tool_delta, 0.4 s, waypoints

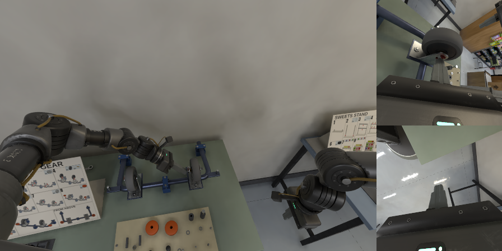R 344 649 180, 0 100 0, -2 0 100, 0. L -18 682 370, 80 56 -20, 13 -50 -85, 0. Base. Camera 817, 0 73 69, 100 0 0

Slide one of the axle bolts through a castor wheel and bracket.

R500500500 L504510473500499479500
